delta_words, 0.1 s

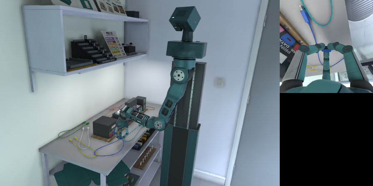R -115 770 1351, -11 99 -4, 19 -2 -98, 11, tips 0 -13 151, 11 6 150, -14 8 152. Base. Camera 1671, 1 30 95, 100 -4 0

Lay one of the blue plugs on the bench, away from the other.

R left 7 down 1 near 8 ccw 9 tipleft 1 close 11t500505498i493496496m512493493 B500500500
